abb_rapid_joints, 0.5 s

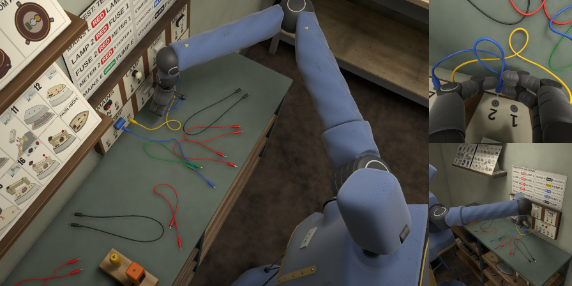R joints 109 54 -119 102 -73 -8 46, 806 -460 103, 20 -16 -97, 1 99 -17, 4, tips 0 -15 159, 15 12 160, -15 12 160. Torso joints 680. Base. Camera 353 367 1489, 12 -47 -87, -92 -38 7
MoveAbsJ [108.7,53.5,-118.7,102.0,-73.4,-7.6,46.2], vmax, fine, tool0;
g_MoveTo 4.5;
Set_thumb [0.0,-15.3,158.7];
Set_index [15.2,11.6,160.4];
Set_middle [-15.2,11.8,160.4];
Set_torso [680.1];
Set_base [0.0,0.0,0.0];

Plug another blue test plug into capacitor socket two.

MoveAbsJ [108.2,53.3,-118.7,101.4,-72.9,-7.9,45.8], vmax, fine, tool0;
g_MoveTo 0.0;
Set_thumb [0.0,-11.7,156.9];
Set_index [15.2,9.1,158.4];
Set_middle [-15.2,8.5,158.9];
